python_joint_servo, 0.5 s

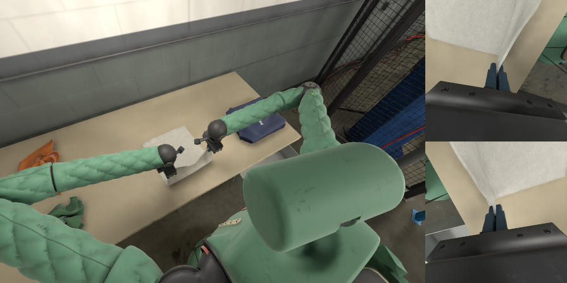R joints 77 53 -95 137 63 -85 -3, 536 -158 957, 17 0 -98, 98 0 17, 3. L joints 95 40 -114 135 67 -74 9, 535 89 958, 17 -1 -98, -98 0 -17, 3. Torso joints 749. Base. Camera 113 201 1828, 43 -38 -82, -56 -83 9
right.servo_j([1.347, 0.920, -1.660, 2.398, 1.099, -1.481, -0.059])
right.gripper.move(0.003)
left.servo_j([1.657, 0.704, -1.987, 2.363, 1.164, -1.291, 0.164])
left.gripper.move(0.003)
torso.move(0.749)
base.move(0.000, 0.000, 0.000)

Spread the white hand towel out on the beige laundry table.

right.servo_j([1.344, 0.904, -1.653, 2.335, 1.211, -1.478, -0.121])
right.gripper.move(0.001)
left.servo_j([1.646, 0.702, -1.978, 2.300, 1.282, -1.270, 0.080])
left.gripper.move(0.000)
